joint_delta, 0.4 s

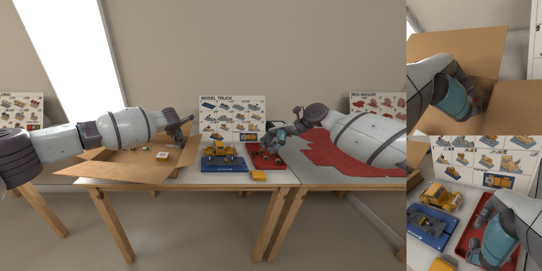R joints 108 55 -66 79 104 -69 23, 843 -304 80, -34 53 -77, 94 20 -28, 10, tips 24 36 134, 26 80 136, 9 54 93. L joints 123 33 -93 81 51 -67 94, 979 133 35, 15 -23 -96, -85 -52 -1, 1, tips 21 -44 153, 24 -74 155, 9 -55 84. Torso joints 292. Base. Head 0 28. Camera 266 0 469, 88 0 -47, 0 -100 0

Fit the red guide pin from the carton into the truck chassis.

R500500500500500500500499t500500500i500501500m500500500 L501500501500501499499504t501504500i500498500m500501505 B500500500
